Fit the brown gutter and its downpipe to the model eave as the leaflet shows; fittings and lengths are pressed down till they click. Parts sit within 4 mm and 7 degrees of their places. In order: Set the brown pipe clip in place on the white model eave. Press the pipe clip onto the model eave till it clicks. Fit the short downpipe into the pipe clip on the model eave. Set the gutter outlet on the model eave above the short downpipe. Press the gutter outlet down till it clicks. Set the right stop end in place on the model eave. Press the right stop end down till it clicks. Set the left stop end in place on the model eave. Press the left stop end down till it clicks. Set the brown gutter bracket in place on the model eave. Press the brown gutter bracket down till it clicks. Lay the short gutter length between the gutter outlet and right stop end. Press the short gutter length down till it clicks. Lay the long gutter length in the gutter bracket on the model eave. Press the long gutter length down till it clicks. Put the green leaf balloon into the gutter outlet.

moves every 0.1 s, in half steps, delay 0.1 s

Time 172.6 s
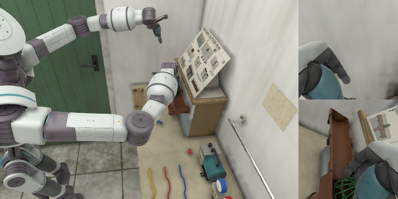C542 R547719522517598496534498594061t521517653i534599654m509598654e493669393 L522673600531595504512500401020t522470653i522414655m508446593e394641574

R489446502m500501500e504470495 Lt500510500i499490500
R480442497t501499500i500502500m500501500e504466489 Lt500510500i499491500
R459448485t501495500i500505500m500504500 Li500494500
R438460472t500492500i500508500m500507500
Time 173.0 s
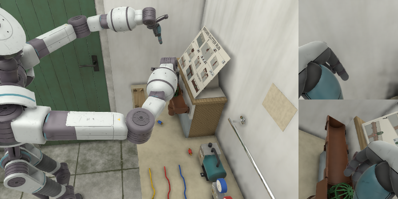C542 R545710523517598497533497594063t521516653i534599654m509601655e494664392 L522673600531595504512500401037t521481653i521402655m508446593e394640574

R421472459t500490500i500510500m500510500
R412474456t500489500i500511500m500511500e503490437
R407474452t500489500i499511500m500511500e501488439
R404476453e499488442
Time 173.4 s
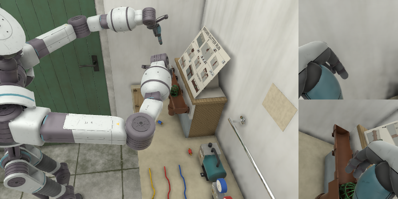C542 R530703516518598497534497594086t521505654i534611655m509612655e495662381 L522673600531595504512500401042t521485653i522400655m508446593e394640574

R404476453i500503500m500503500e498490446
R406478454e498490453
R412478456e498490457
R419480458e498490465
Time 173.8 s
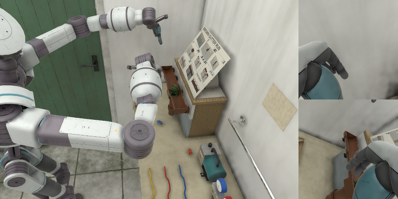C542 R511698507518598497533497594100t521498653i534618655m509618655e495660370 L522673600531595504512500401042t521485653i522400655m508446593e394640574

R437484469e499492474
R458488481499498502500
R480496491
hold
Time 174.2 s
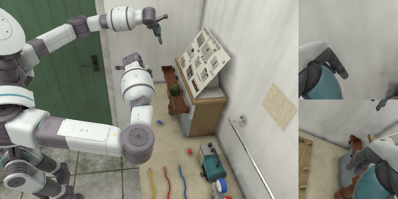C542 R498695500518598497533497594100t521498653i534618655m509618655e494658364 L522673600532595504512500401042t521485653i522400655m508446593e394640574

R500500500
hold
hold
hold
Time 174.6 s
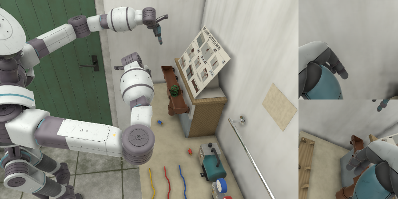C542 R497695500517598497533497594100t521498653i534618655m509618655e494658364 L522673600531595504512500401042t521485653i522400655m508446593e394640574

hold
hold
hold
hold
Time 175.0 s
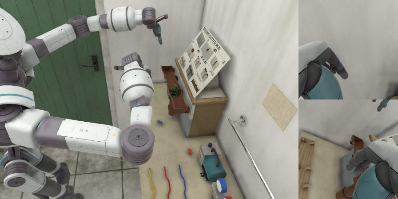C542 R497695500517598497533497594100t521498653i534618655m509618655e494658364 L522673600531595504512500401042t521485653i522400655m508446593e394640574

hold
hold
hold
hold
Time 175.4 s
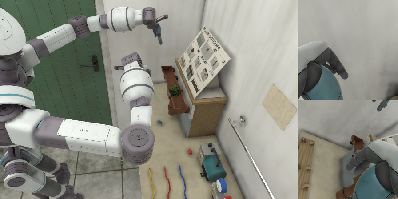C542 R497695500517598497533497594100t521498653i534618655m509618655e494658364 L522673600531595504512500401042t521485653i522400655m508446593e394640574

done
